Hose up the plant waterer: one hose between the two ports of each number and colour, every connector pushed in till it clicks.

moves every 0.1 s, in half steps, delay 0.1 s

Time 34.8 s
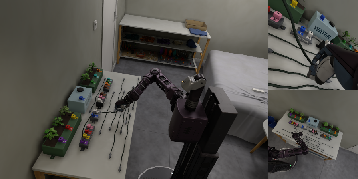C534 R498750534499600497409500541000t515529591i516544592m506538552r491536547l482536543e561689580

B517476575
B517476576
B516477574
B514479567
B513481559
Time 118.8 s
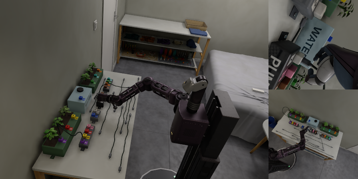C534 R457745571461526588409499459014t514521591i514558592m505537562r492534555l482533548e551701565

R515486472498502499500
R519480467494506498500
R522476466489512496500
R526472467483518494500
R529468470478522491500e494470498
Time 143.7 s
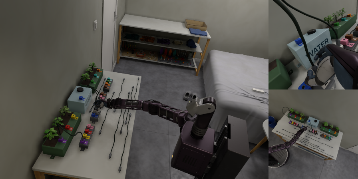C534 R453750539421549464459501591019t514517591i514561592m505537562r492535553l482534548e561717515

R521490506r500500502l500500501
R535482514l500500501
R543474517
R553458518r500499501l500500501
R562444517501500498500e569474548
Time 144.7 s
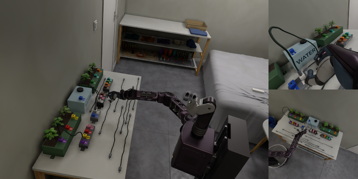C534 R477732545424555466460500592018t514518590i514561592m505537562r492534555l482533550e587709532

R561460492506498483500
R542474492504498489500
R526482493503498493500
R515490495
R505494498501500498500
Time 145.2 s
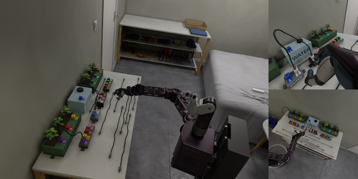C534 R491724544432566469459501591018t514518590i514561592m505537562r492534555l482533550e598702535

R501498498
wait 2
Rt502501501i500502501m500500501
Rt520511503i500514505m499501512r500500502l501500501
Rt537528497i501534505m498520536r499505526l500499512
Rt540544486i505549494m498563539r495538545l495515533
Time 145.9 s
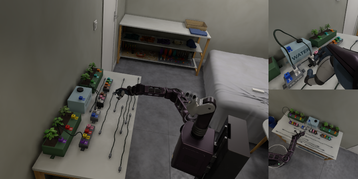C534 R492724544432566469459501591018t515519591i514562592m505537563r492534555l482533550e599702535

Rt524552474i506545485m499589512r494576532l487550533
Rt500547470i507524487m500575489r495581505l483568512
Rt490530480i505511491r497553486l486554494
Rt491513491i503501499m500507495l495523489
Rt495500503i502495505m500480513r500501498l500505495
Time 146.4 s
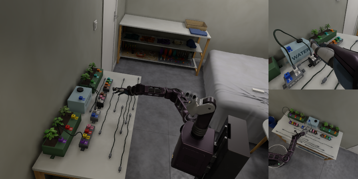C534 R492724544432566469459501591027t554582564i521617584m503626589r486613590l466594580e599702535

Rt495491511i502486512m500438516r502463515l502487508
Rt488485515i503482514m501412485r505423499l509451507
Rt481484513i502481512m501429454r506420464l515434482
Rt482488507m501464454r505450449l512448462
Rt490494502i500491504l508479463
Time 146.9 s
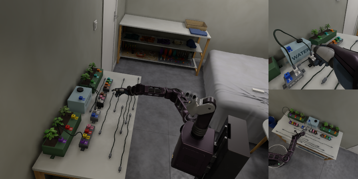C534 R492724544432566469459501591000t538573577i524601597m504540583r490545589l473552585e599702535

Rl503498483
Rt500498500m500500495r500501496l501500495
R507498492501498496500m500501495l501500497
R519498477503492493500r500500499
R536498462506484485500
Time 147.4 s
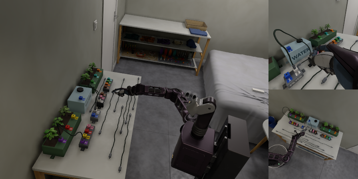C534 R492724543432567469459501591000t528566579i524592601m505533555r492532550l481531547e599701535

R553498447508476479500t499500500
R562496438510472474500
R566496435510470474500
R560498440511472476500
R547500452509478482500
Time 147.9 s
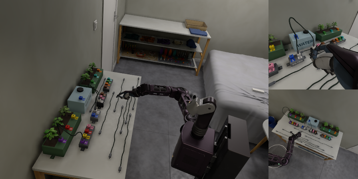C534 R505724531452579463442503582000t527565579i524592601m505534553r492532549l482531546e607698536

R530498467507484488500
R515498484503492493500
hold
hold
R499500497
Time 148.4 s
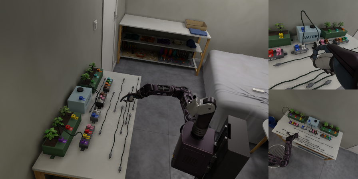C534 R513724524464585462434505575000t527566579i524592601m505534553r492532549l482531546e610696536

hold
hold
R499500497
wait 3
B500499500
B501496501
B502491502
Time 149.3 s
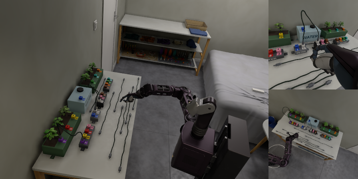C534 R512724524464585462434506575000t527566579i524592601m505534553r492532549l482531546e610696537

B504485503
B505479505
B507474506
R499500497 B508470507
B509466507
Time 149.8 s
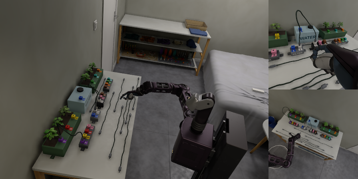C534 R512724533465585461433506574000t527566579i524592601m505534553r492532549l482531546e609696545

B510461509
B511456510
B512452511
B513448511
B515444512
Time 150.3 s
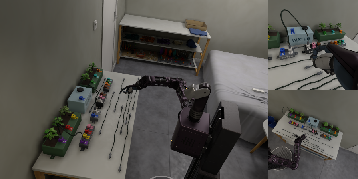C534 R510724552466585460430506571000t527566579i524592601m505534553r492532549l482531546e607696566

B515443513
B516440514
B516437514
B517436514
B518434515
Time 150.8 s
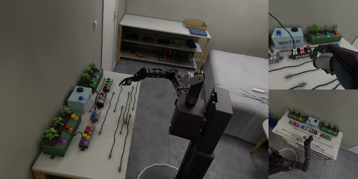C534 R507724576468585459427506568000t527566579i524592601m505534553r492532549l482531546e603696598

B518433516
B518433515
B518432515
B517433515
B517433515
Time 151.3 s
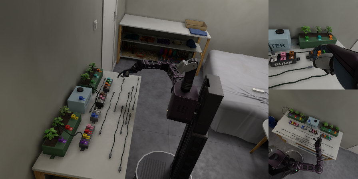C534 R502724609470585457423506564000t527566579i524592601m505534553r492532549l482531546e597696633

B517434515
B517435515
B516439514
B516440513
B515442513
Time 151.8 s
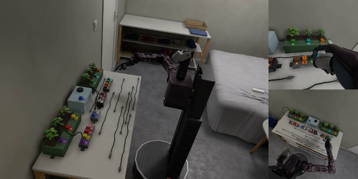C534 R495724638473585455420506559000t527566579i524592601m505534553r492532549l482531546e588696667

B514445512
B513449511
B513453511
B511458510
B510462509
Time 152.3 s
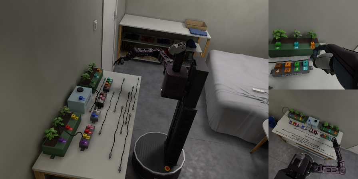C534 R489724659475585454418506556000t527566579i524592601m505534553r492532549l482531546e580696694

B509466507
B508470507
B506476505
B505480504
B503486503
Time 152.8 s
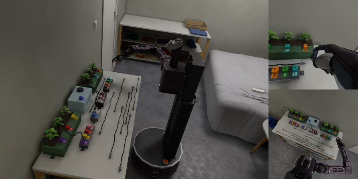C534 R484724674476585453416506554000t527566579i524592601m505534553r492532549l482531546e575696711

B502491502
hold
hold
hold
hold
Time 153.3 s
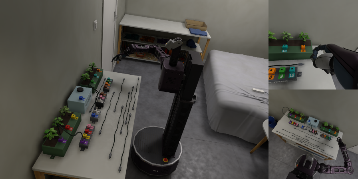C534 R483724676476585453416506553000t527566579i524592601m505534553r492532549l482531546e573696715

hold
R499502497504494495500
R494502493509486493500
R491504490515478489500
R489506489520474486500
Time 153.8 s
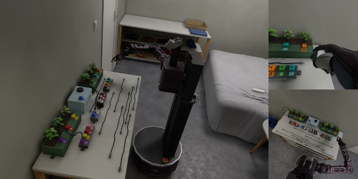C534 R483725676482588456413507548000t527566579i524592601m505534553r492532549l482531546e572696715

R488508491523472485500
R487508489523472485500
R487506489524472488500
R489506489524472488500
R489506489525472490500e467488485
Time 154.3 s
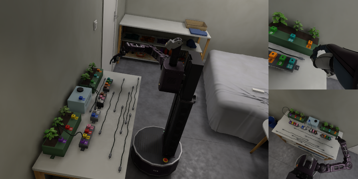C534 R480727674502596472404510528000t527566579i524592601m505534553r492532549l482531546e562696711

R489508489525470490500e469480486
R489508489524470492500e469476486
R491508490524472492500
R491508490526472495500
R491508490526470495500
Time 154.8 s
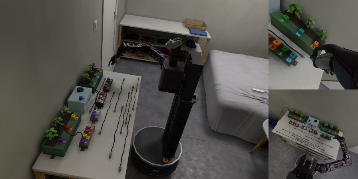C534 R478729673514599495401515505000t527566579i524592601m505534553r492532549l482531546e554692707

R491508490525470497500
R492508488527470497500
R491508490526472499500
R491508490525472501500
R492510493525470501500
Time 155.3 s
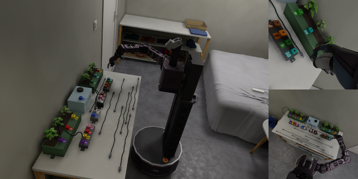C534 R475731672515597519403518486000t527566579i524592601m505534553r492532549l482531546e548692703

R492516493525470503500
R484534492518478503500
R474554490512486502500
R473560492
R480554497
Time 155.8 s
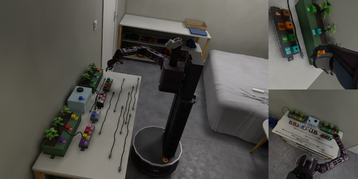C534 R470740671507592539407521468000t527566579i524592601m505534553r492532549l482531546e544694700

R489540500500500500500
R494526500e491466495
R497512497e493456497
hold
R503500499
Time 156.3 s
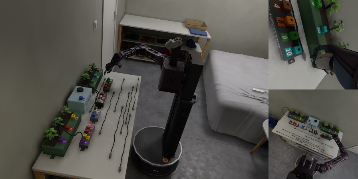C534 R467748671507592539408521468000t527566579i524592601m505534553r492532549l482531546e541692698

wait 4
R503498499
hold
hold
hold
R501520496
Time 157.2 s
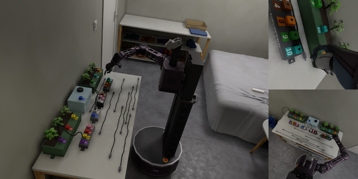C534 R468748671507592539408521468000t527566579i524592601m505534553r492532549l482531546e541692698

R501542496
R501552496
R501544498
R501536498
R501526498
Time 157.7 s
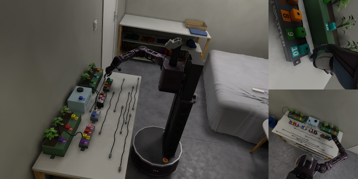C534 R467758671507592539408521468000t527566579i524592601m505534553r492532549l482531546e541697697

R501518496
R501512496
hold
R502500501
R505498508i500500501
